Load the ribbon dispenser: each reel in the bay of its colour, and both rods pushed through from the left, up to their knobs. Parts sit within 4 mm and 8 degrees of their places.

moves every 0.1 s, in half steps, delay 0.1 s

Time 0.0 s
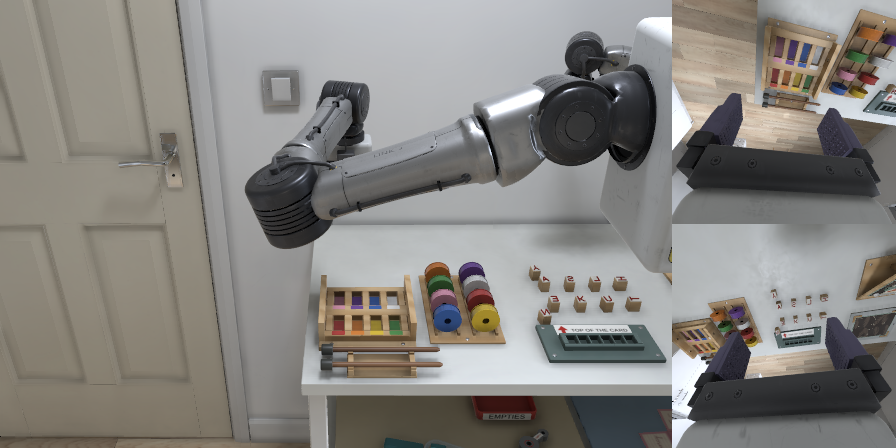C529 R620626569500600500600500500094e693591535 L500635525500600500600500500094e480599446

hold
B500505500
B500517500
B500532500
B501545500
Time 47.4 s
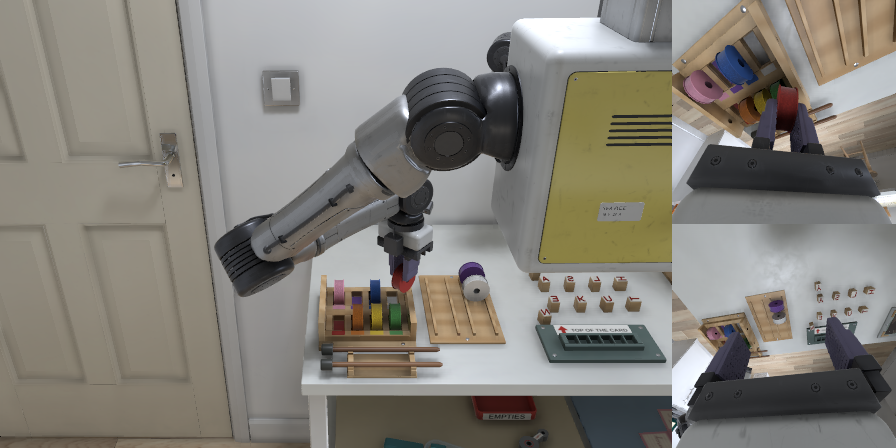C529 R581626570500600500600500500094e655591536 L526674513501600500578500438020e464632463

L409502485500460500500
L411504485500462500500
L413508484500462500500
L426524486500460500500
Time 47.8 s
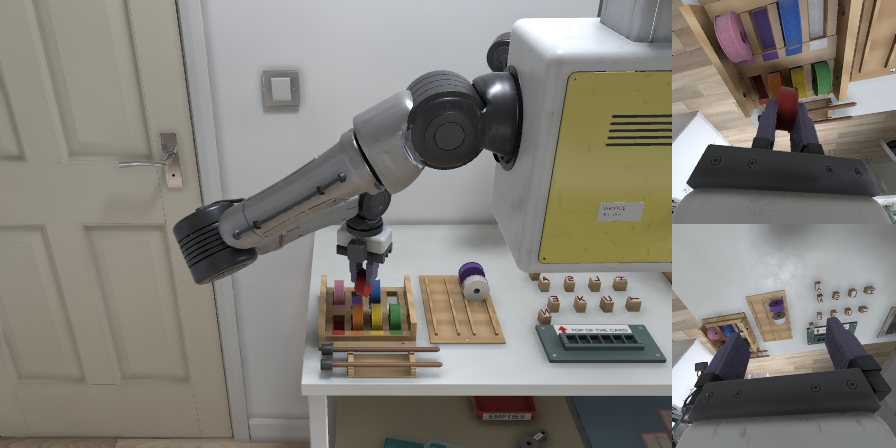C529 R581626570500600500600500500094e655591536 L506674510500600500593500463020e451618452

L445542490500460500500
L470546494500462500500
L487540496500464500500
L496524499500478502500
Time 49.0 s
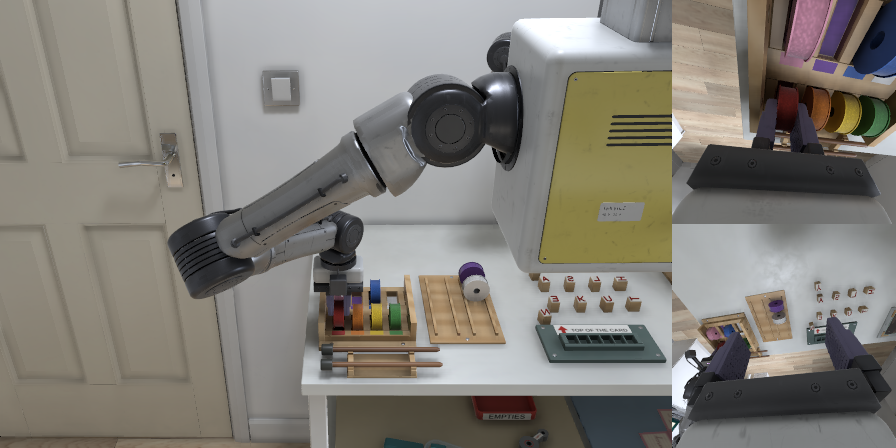C529 R581626570500600500600500500094e655591536 L496692508500600500600500499020e451619444

L500506500
hold
hold
hold
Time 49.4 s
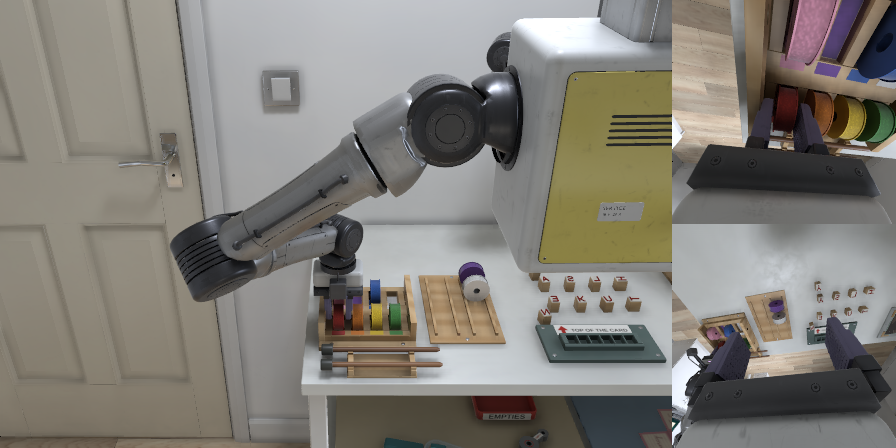C529 R581626570500600500600500500094e655591536 L496693508500600500600500499028e452620444

hold
hold
L500478500500508500500
L502456500500518500510
L513442506500528500500
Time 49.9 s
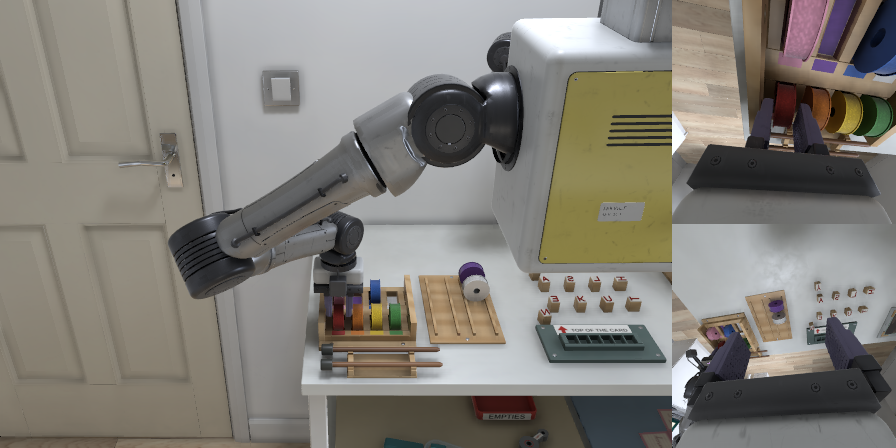C529 R581626570500600500600500500094e655591536 L496690508500600500600500495028e451619444

L533444514500536498500
L557464521500540500500
L572486526500540500500
L581498529500540500500
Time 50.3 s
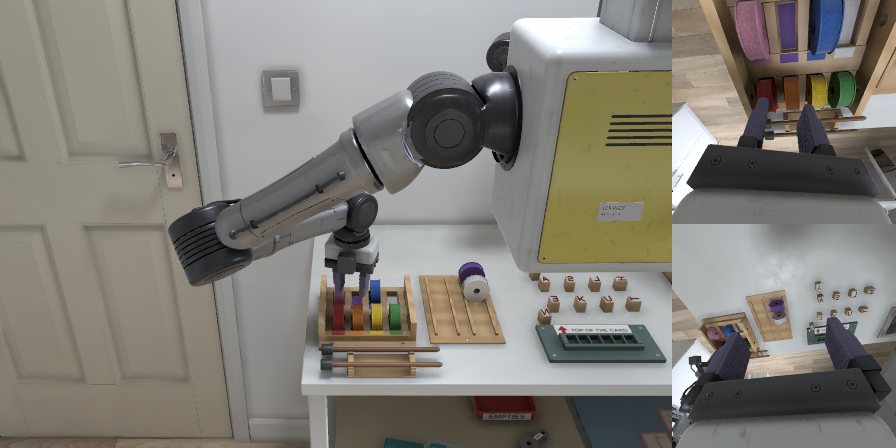C529 R581626570500600500600500500094e655591536 L505680511500600500595500468038e451617450

L581500529500540500500
L581500529500538500500
L579500529500538500500
L579500529500538500500
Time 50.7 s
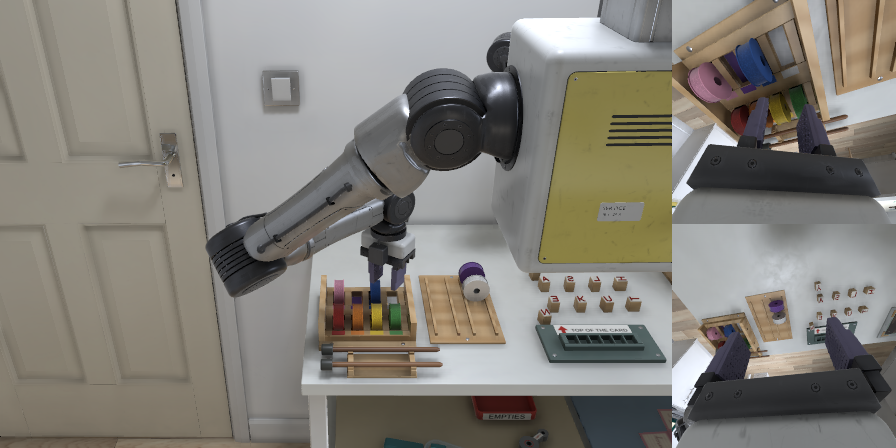C529 R581626570500600500600500500094e655591536 L523680517500600500581500442038e461630460

L579500529500540500500
L581500527500540500500
L579500527500538500500
L579500529500538500500
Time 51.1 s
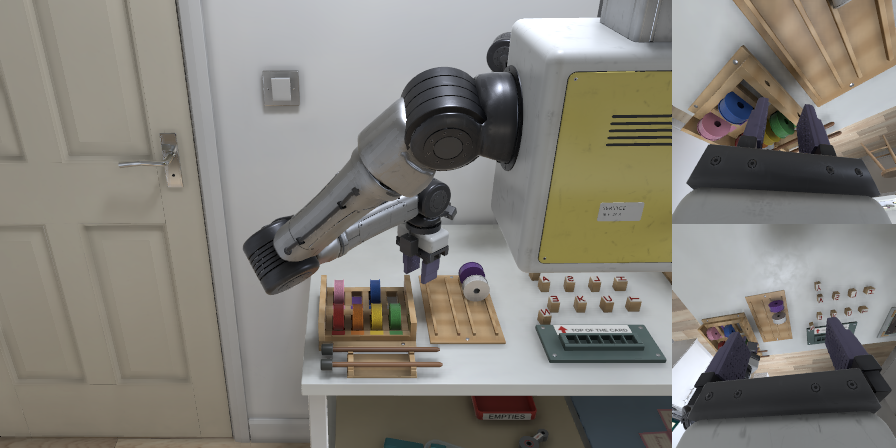C529 R581626570500600500600500500094e655591536 L538680523500600500563500423038e473637473

L579500529500538498500
L581500529500540498500
L579500527500540500500
L572506526500538500500
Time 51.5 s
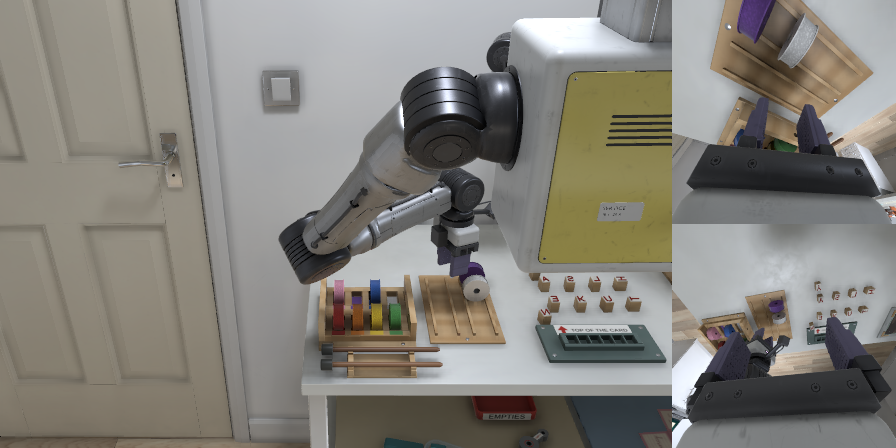C529 R581626570500600500600500500094e655591536 L555680529500600500538500407038e486641485

L563516522500538500500
L544524516500540500500
L524526508500536500500
L509518502500522498500
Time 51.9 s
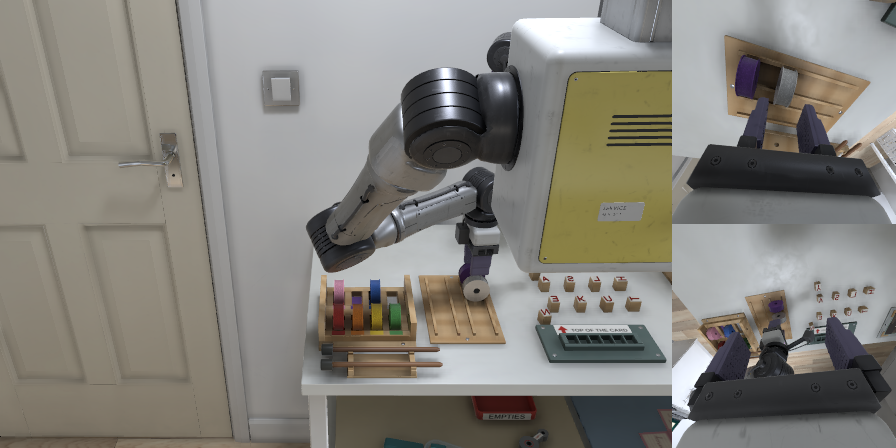C529 R582626570500600500600500500094e655591536 L569684534499600500506500400038e497641494

hold
hold
hold
L500522500
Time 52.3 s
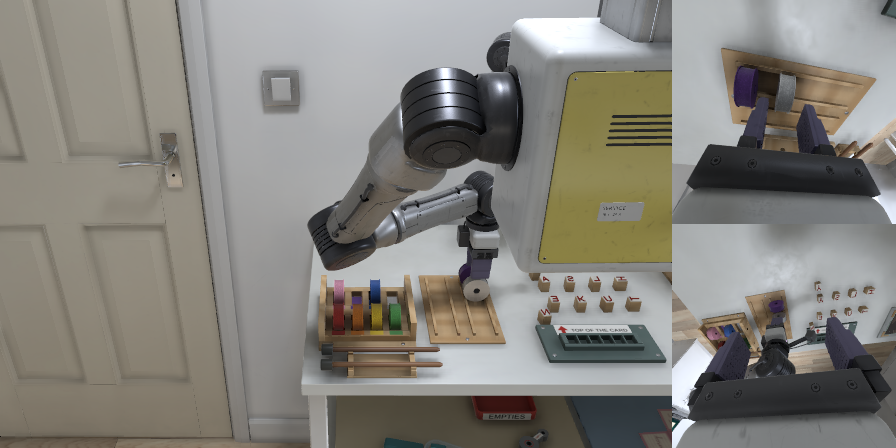C529 R581626570500600500600500500094e655591536 L570686534500600499499499400038e498641495

L500542500500500500494
L500542498
L500530500
L500516500
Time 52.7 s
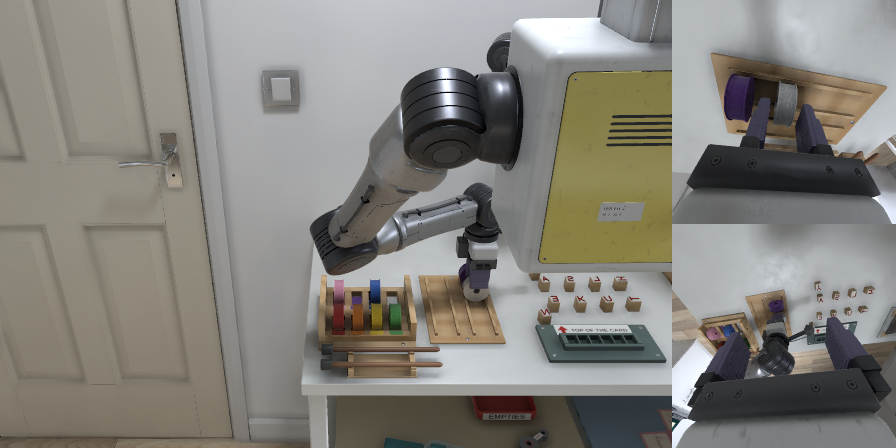C529 R581626570500600500600500500094e655591536 L570693534500600499499499400032e499642494

hold
hold
L498500500500500500483
hold
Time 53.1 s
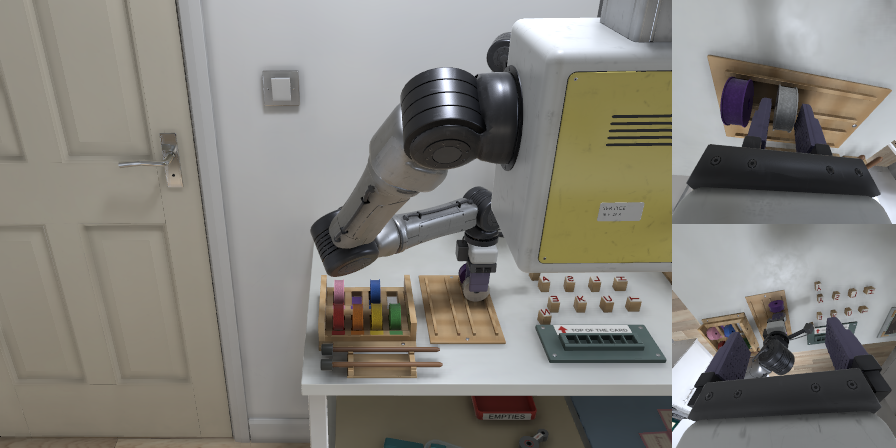C529 R581626570500600500600500500094e655591536 L570694534500600499499499400028e499643493

L500500500
L500500500500500500492
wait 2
L500480500500492500500
L500458500500482500500
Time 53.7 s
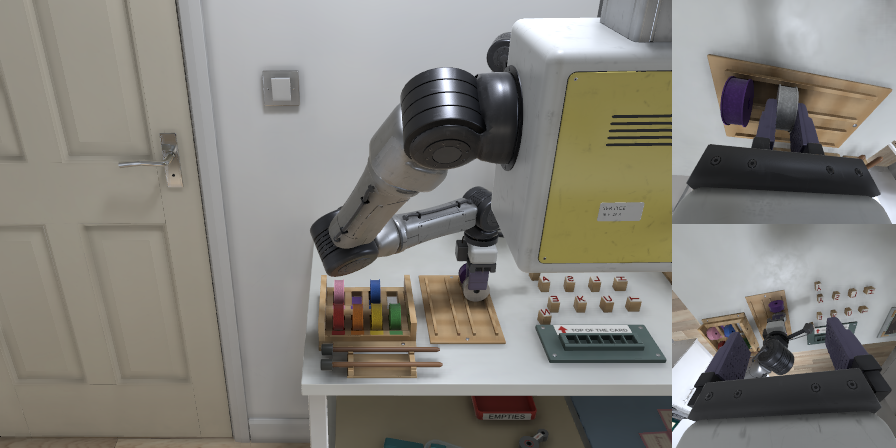C529 R581626570500600500600500500094e655591536 L570694534500600499499499400020e499643493

L498444500500472500500
L496442501500464500500
L487444498500460502500
L477450496500460502500
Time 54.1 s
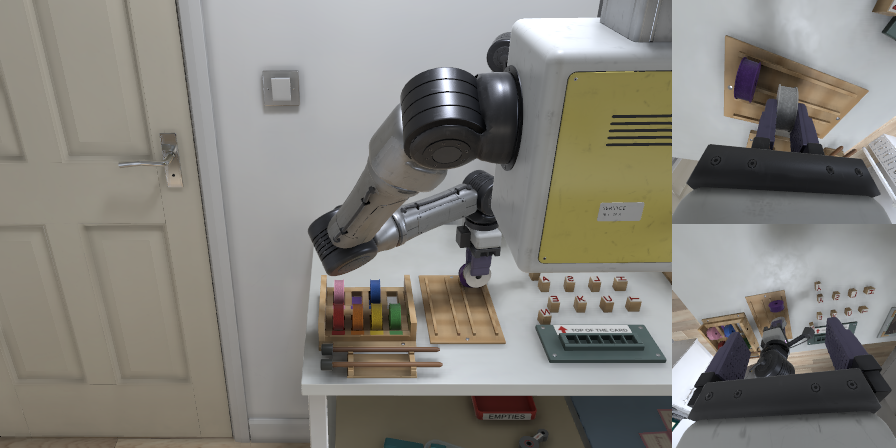C529 R581626570500600500600500500094e655591536 L569684534501600500519500402020e498642493

L462460495500462500500
L452472495500462500500
L446484492500462500500
L444492493500460500500
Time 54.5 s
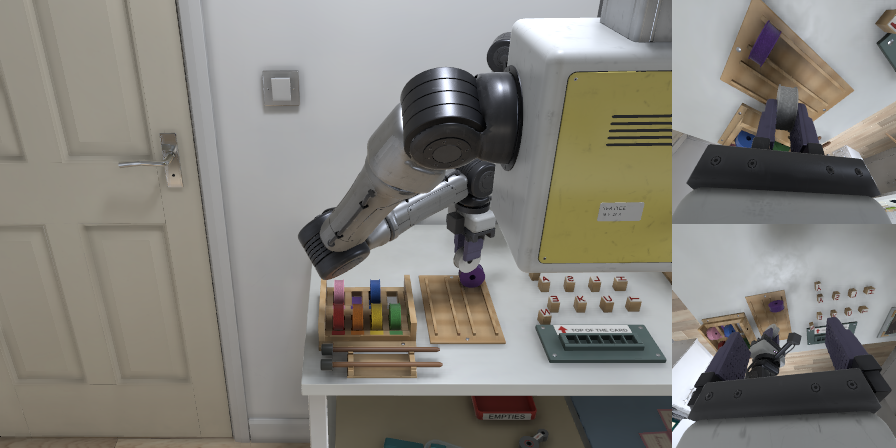C529 R581626570500600500600500500094e655591536 L563675533500600500543500410020e494642490

L442498493500460500500
L442500493500462500500
L441502491500462500500
L442500493500460500500
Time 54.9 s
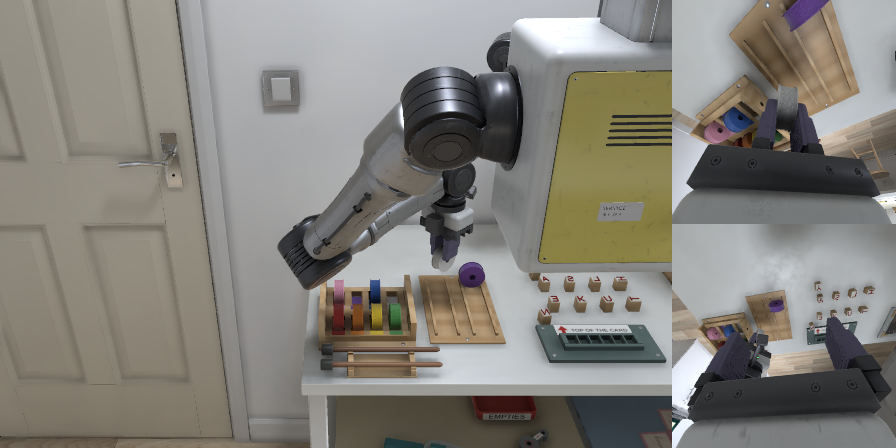C529 R581626570500600500600500500094e655591536 L551674532500600500568500427020e485642482

L442500493500460500500
L442500493500462500500
L444506493498462500500
L444514493498460500500e480500459
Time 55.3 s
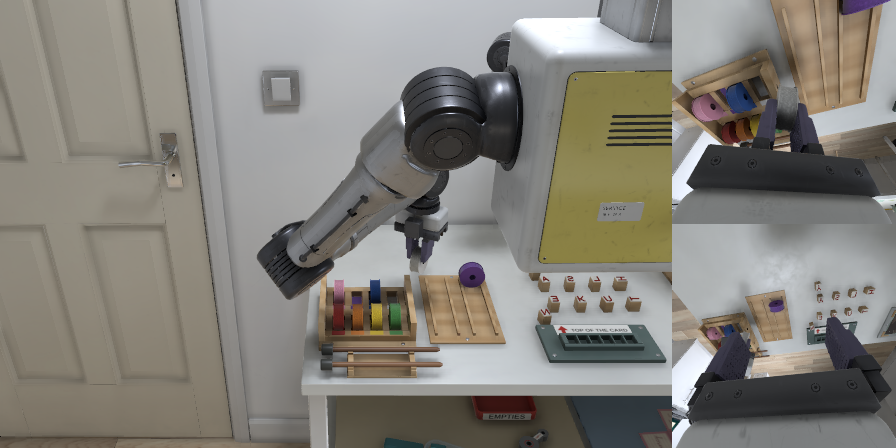C529 R581626570500600500600500500094e655591536 L538674530501600500587500450020e478641474

L452528495500460500500
L462538495500462502500
L479542496500462502500
L491538498500464500500
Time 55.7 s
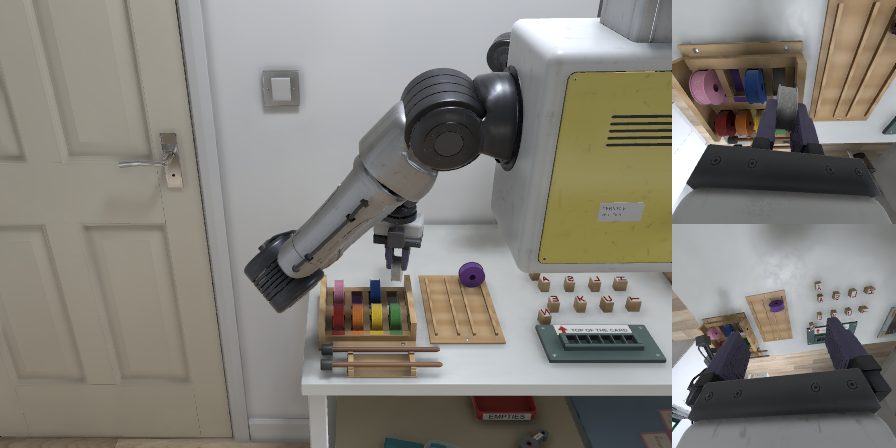C529 R581626570500600500600500500094e655591536 L526679529500600500598500482020e475641466

L498524500502478500500
hold
hold
L500498500500500500500
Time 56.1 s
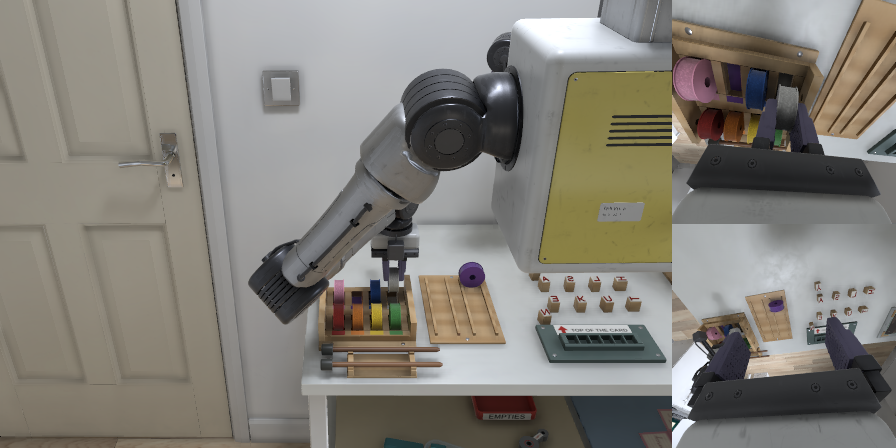C529 R581626570500600500600500500094e655591536 L525685528500600500600500499020e477643462

L500502500
L500520500
L502538498
L502540498
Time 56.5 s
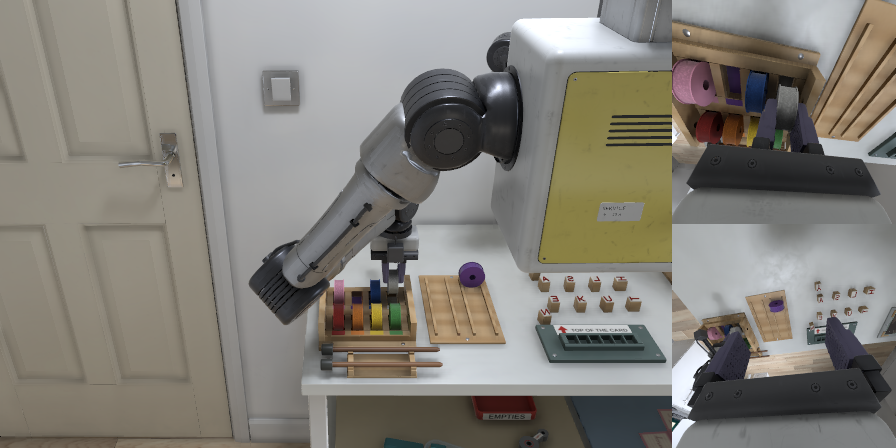C529 R581626570500600500600500500094e655591536 L524686529500600500600500499020e477644462

L500532500500500500510
L498516500500500500508
L500504500
hold
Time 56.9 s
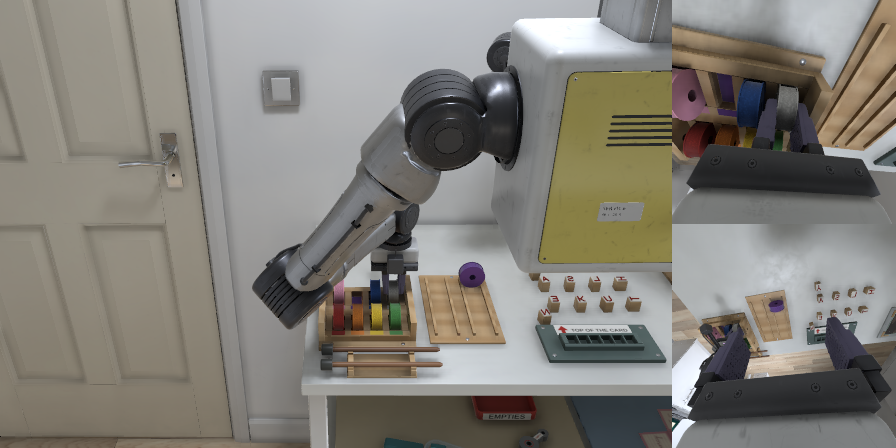C529 R581626570500600500600500500094e655591536 L525693528500600500600500499020e478645461

L500500500
hold
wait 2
L500478500500508500500
L500458500500518500510
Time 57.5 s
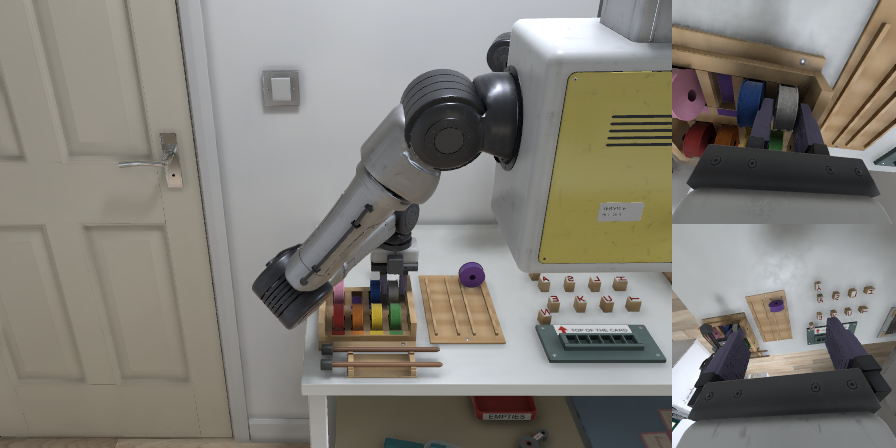C529 R581626570500600500600500500094e655591536 L525693528500600500600500499028e478645461

L505448503500528500500
L513452506498536500500
L527464513500538500500
L540480517500540500500
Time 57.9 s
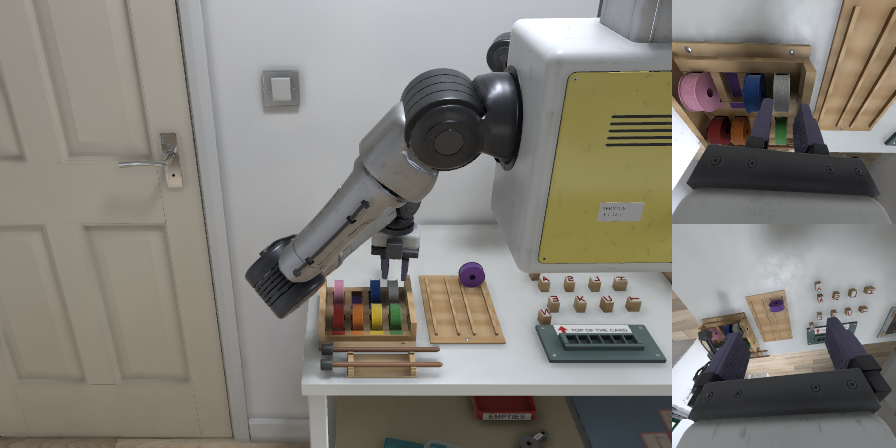C529 R581626570500600500600500500094e655591536 L526683529500600500598500479032e475642465

L547492519500540500500
L549498521500538500500
L551500521500538500500
L549500519500540500500
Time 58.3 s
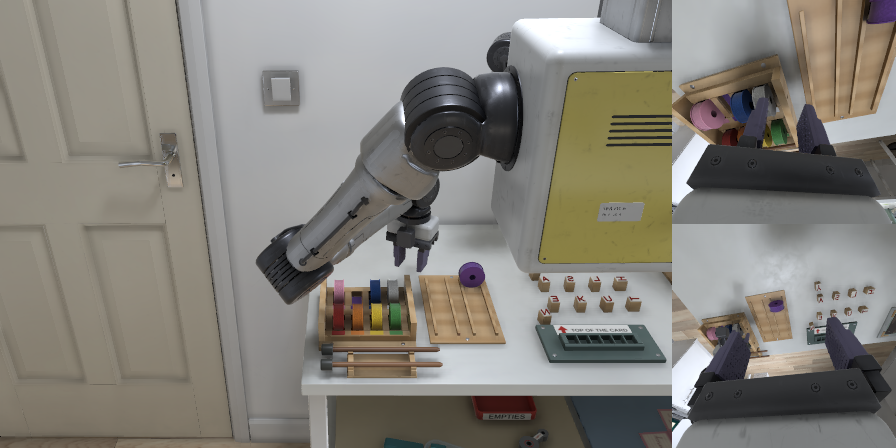C529 R581626570500600500600500500094e655591536 L535680533500600500587500451038e479642474

L549500521500540500500
L549500521500538500500
L549500521500538500500
L549498519500540500500
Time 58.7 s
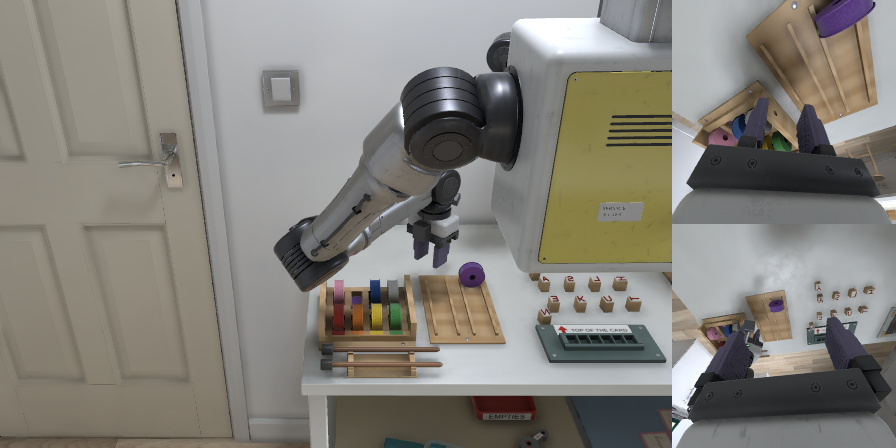C529 R581626570500600500600500500094e655591536 L546680537500600500569500428038e486642483

L549498521500540498500
L551500521500538498500
L551502519500538500500
L549502519500540500500
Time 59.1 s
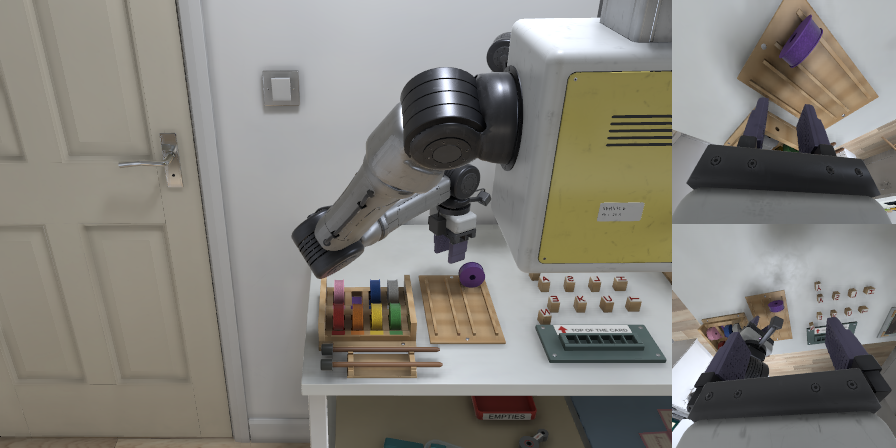C529 R581626570500600500600500500094e655591536 L557680542500600500545500411038e493641491

L547508521500540500500
L545514520500538500500
L533522512500538500500
L520526506500536500500
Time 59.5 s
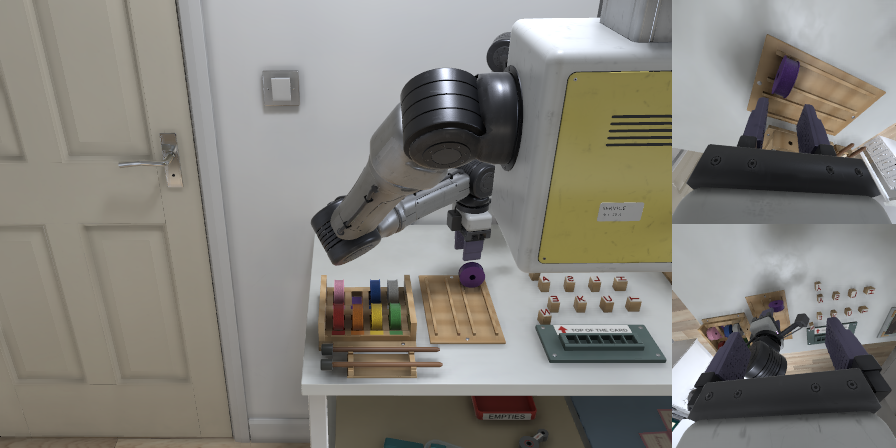C529 R581626570500600500600500500094e655591536 L567682546500600500517500401038e501639499

L507518503502522500500
hold
hold
L500500500
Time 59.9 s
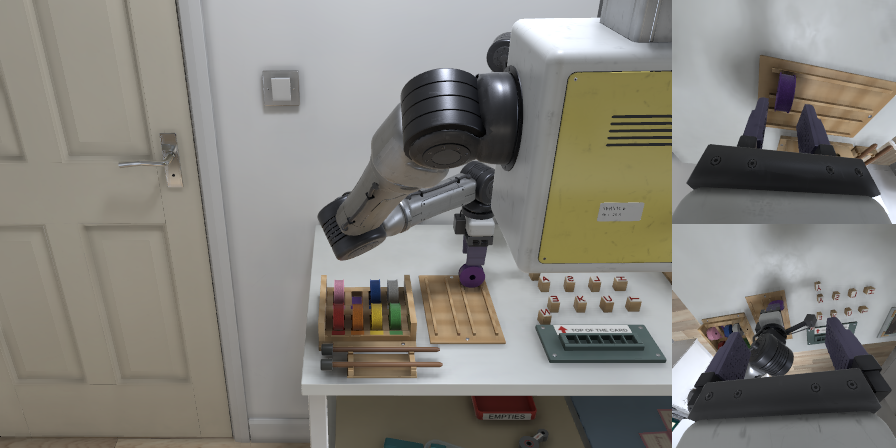C529 R581626570500600500600500500094e655591536 L570686547500600500499500400038e503639500

L500504500
L500522500
L500538500498502500494
L500540500
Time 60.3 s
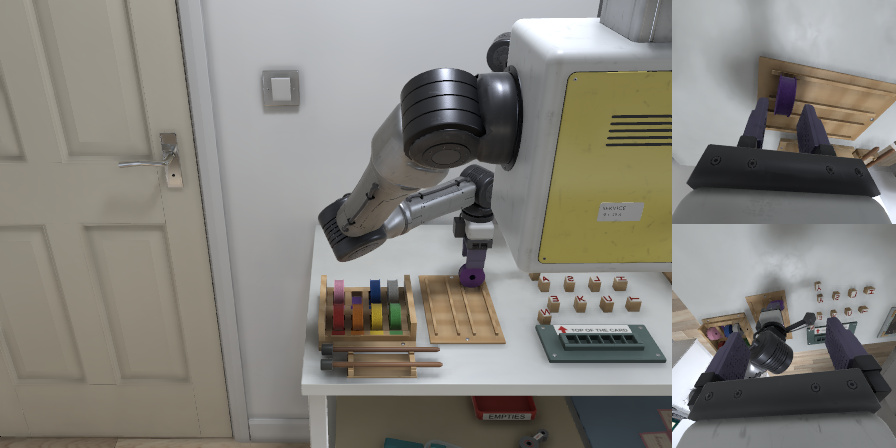C529 R581626570500600500600500500094e655591536 L570688547500600500500500400038e503639500

L500532502
hold
L500506500
hold
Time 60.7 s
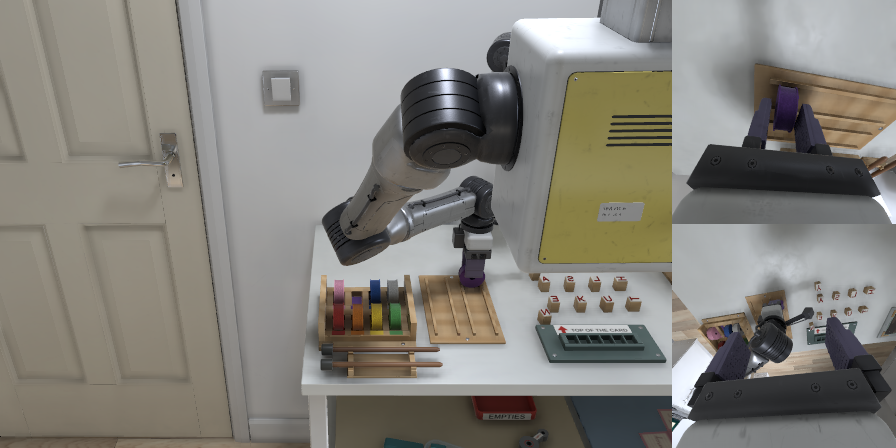C529 R581626570500600500600500500094e655591536 L570694547500600500499500400032e504641499

L500500500500500500483
hold
hold
L498500500500500500492
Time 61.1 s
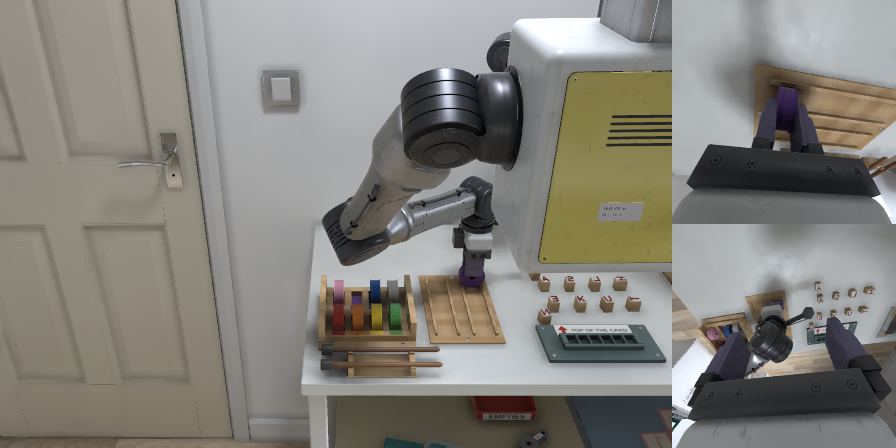C529 R581626570500600500600500500094e655591536 L570695547500600500499500400020e504641499

hold
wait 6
L498480498500490500500
L498456498500480500500
L496436499500472500500
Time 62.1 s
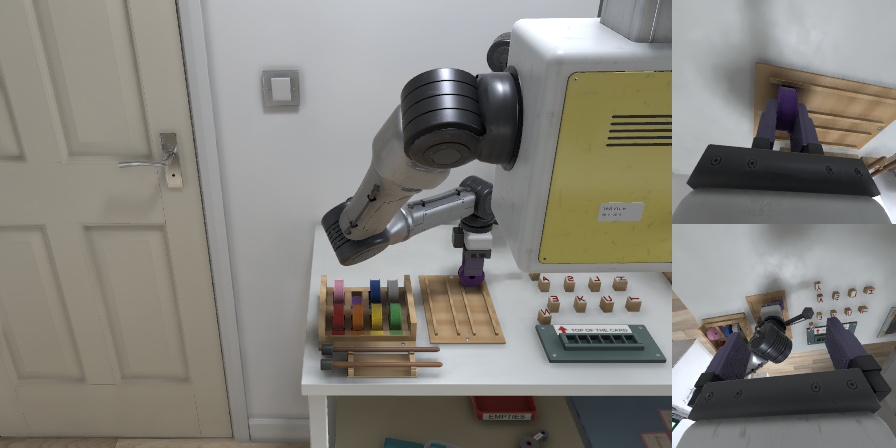C529 R581626570500600500600500500094e655591536 L570693547500600500501500400020e504641499

L489428498500464500500
L472432493500462500500
L453444487500460500500
L435466480500460500500
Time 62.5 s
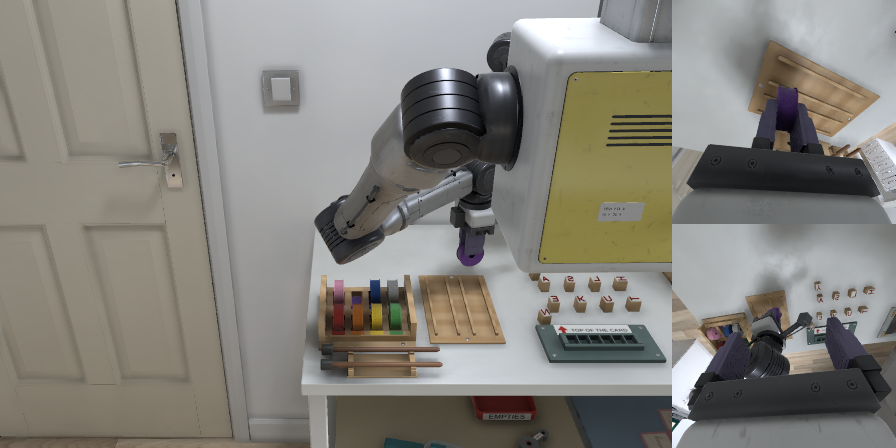C529 R581626570500600500600500500094e655591536 L567679546500600500526500403020e500639499

L426486478500462500500
L422498477498462500500
L422500479500460500500
L422500479500460500500
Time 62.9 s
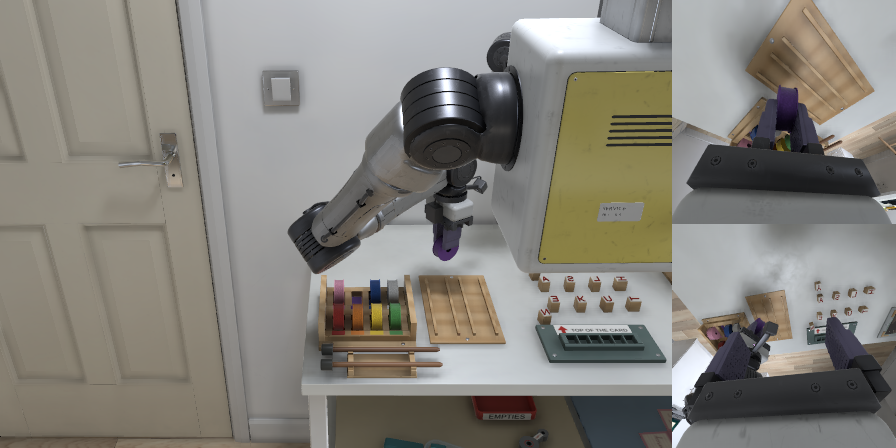C529 R581626570500600500600500500094e655591536 L551674542500600500553500415020e489639490

L422500477500462500500
L422502479500462500500
L422502479500462500500
L422500479500460500500
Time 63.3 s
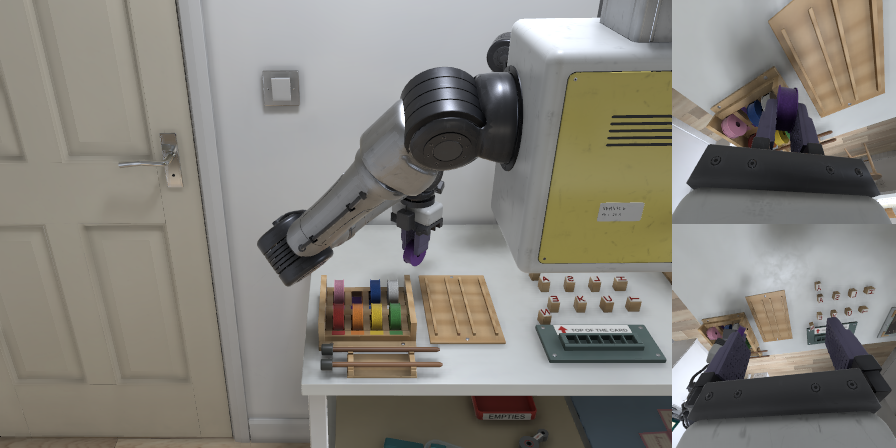C529 R581626570500600500600500500094e655591536 L534674537500600500576500435020e477638479

L422500477498460502500
L422502477498460500500
L424508478500462500500
L433526483500462500500
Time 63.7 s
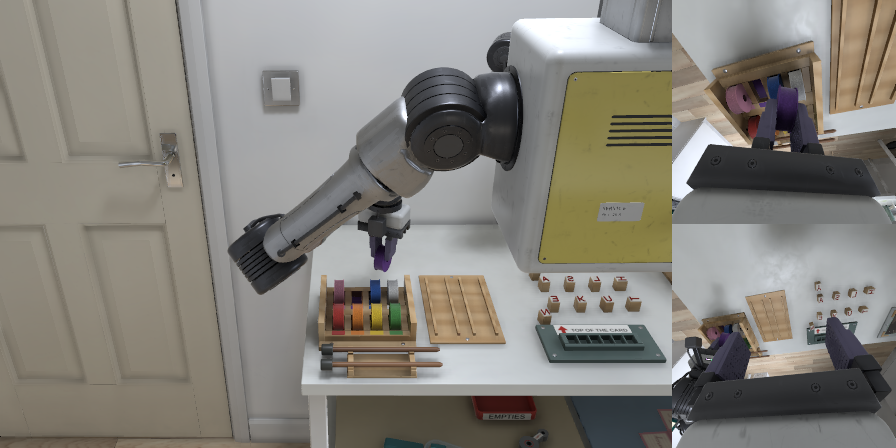C529 R581626570500600500600500500094e655591536 L517674532500600500592500460020e467634468

L448542486500462500500
L469546490500460500500
L487540494500464502500
L498524500500478502500
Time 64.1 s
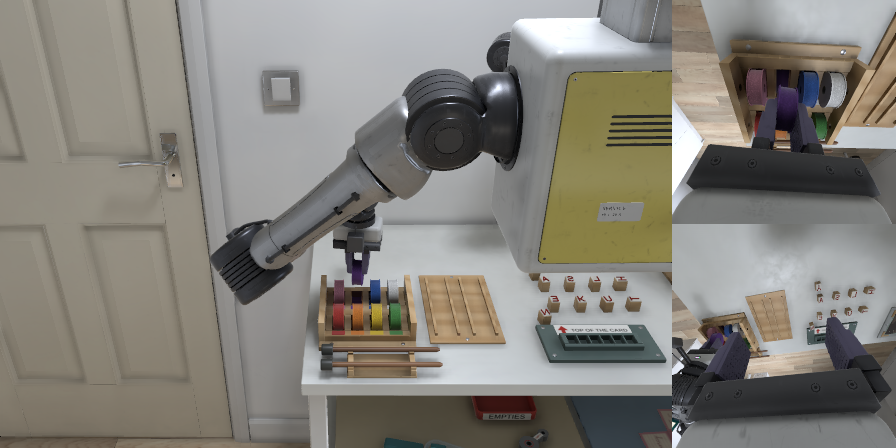C529 R581626570500600500600500500094e655591536 L506682529501600500599499489020e463633459

L500508500500492500500
L500500500
L500500500
hold
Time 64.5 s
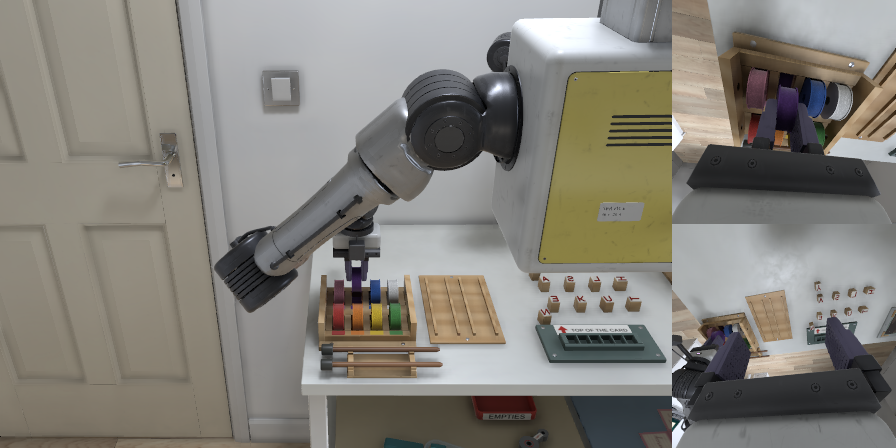C529 R581626570500600500600500500094e655591536 L505685528500600500600500499020e465634458

hold
hold
hold
L502500502
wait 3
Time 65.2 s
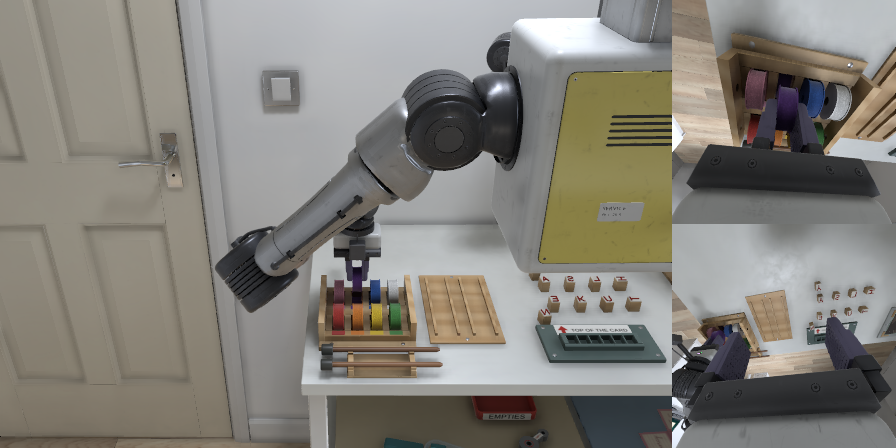C529 R581626570500600500600500500094e655591536 L506685529500600500600500499020e465634458

L500520498
L500538500
L500540500
L498530500502500500510
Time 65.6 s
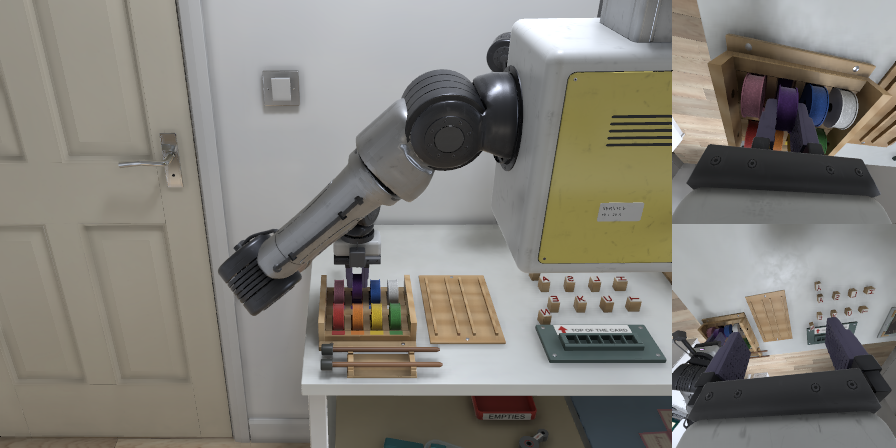C529 R581626570500600500600500500094e655591536 L506689529500600500600500499020e466636458

L498516500502500500508
hold
hold
hold
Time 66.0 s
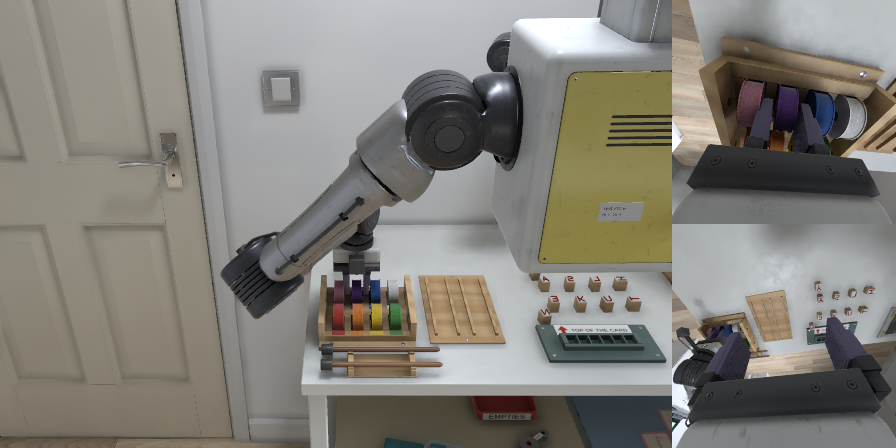C529 R581626570500600500600500500094e655591536 L505693529500600500600500499029e467637457

hold
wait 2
L500480500500508500500
L500458500500518500504
L497448495500528500500
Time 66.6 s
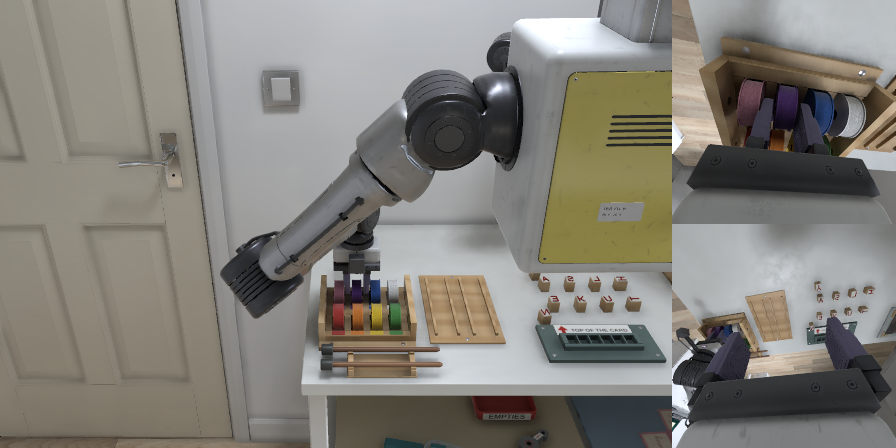C529 R581626570500600500600500500094e655591536 L506691529501600500600499496028e466636457

L493452487500536500500
L488466472498540500500
L484480460498540500500
L481492453500538500500
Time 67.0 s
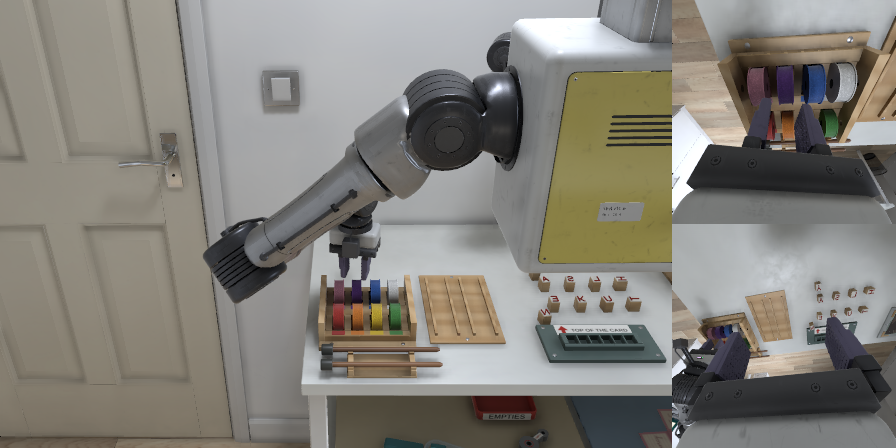C529 R581626570500600500600500500094e655591536 L505682527500600501597500475032e460629457

L478496449500538500500
L478500449500540500500
L480500451500540500500
L480500451500538500500
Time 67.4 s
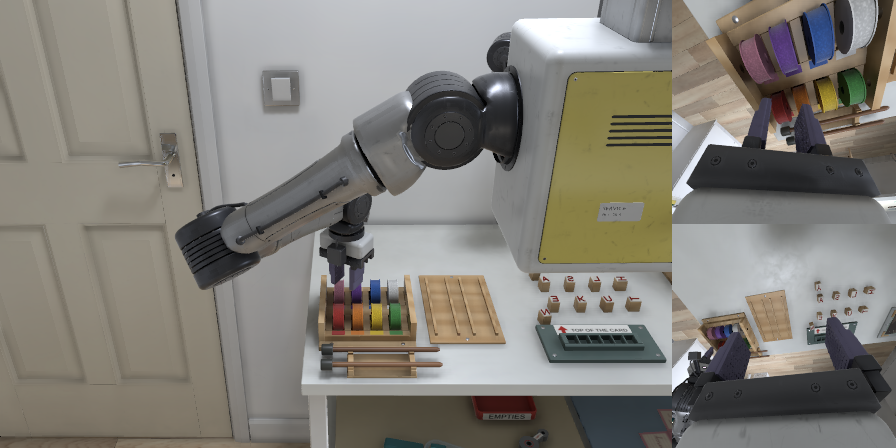C529 R581626570500600500600500500094e655591536 L500680516500600500586500448032e451619451

L478500449500538500500
L478500449500540500500
L478500449500540500500
L480500451500538500500
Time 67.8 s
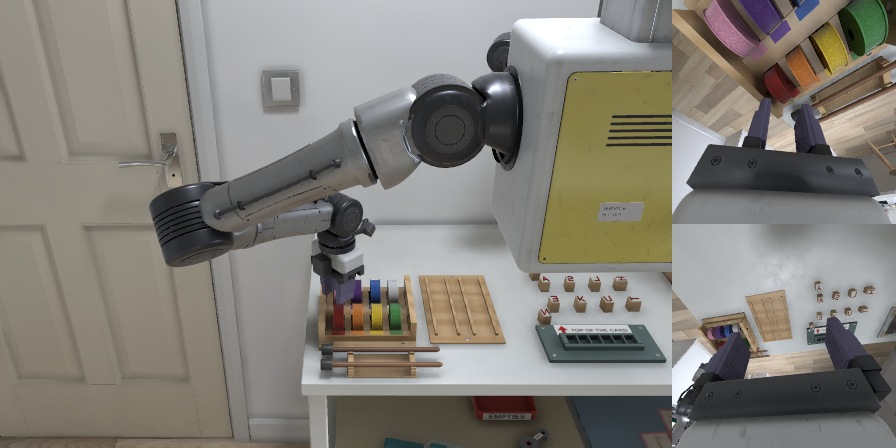C529 R581626570500600500600500500094e655591536 L495680504500600500564500423032e445606446

L480502451498538500500
L481510453498540500500
L481520455500540500500
L485532464500538498500
